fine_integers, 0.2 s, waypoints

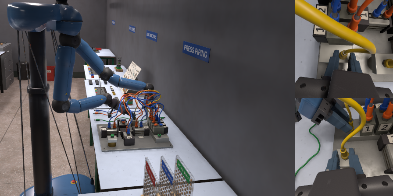R 479 -56 895, 82 11 -56, 14 -99 0, 24. L 598 -60 874, -8 -63 -77, -99 12 0, 24. Base. Camera 116 -1790 1559, 24 93 -29, 97 -24 7
47918,-5569,89485,-27180,-1881,-14360,2399,59797,-6048,87438,16960,-19176,6089,2385,0,0,0

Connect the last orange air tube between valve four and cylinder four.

46244,-5857,90932,-27014,-1850,-14601,2399,59994,-4643,89388,16855,-19046,6201,2385,1,15,4
